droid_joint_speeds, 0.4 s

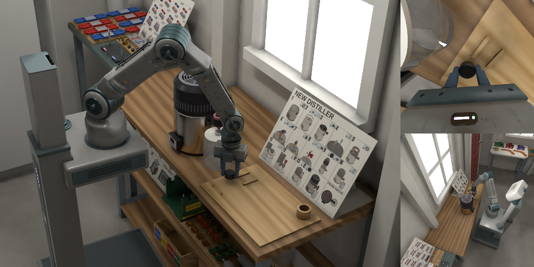R joints 53 41 19 116 -28 28 -59, 417 -279 43, 0 -1 -100, 72 -70 0, 39. Torso joints 525. Base. Camera -460 -1819 1363, 37 75 -55, 90 -44 0

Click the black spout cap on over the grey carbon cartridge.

[0.25, -0.50, 0.49, 0.07, 0.19, 0.50, -0.32, 0.77, 0.000, 0.000, 0.000, 0.000]
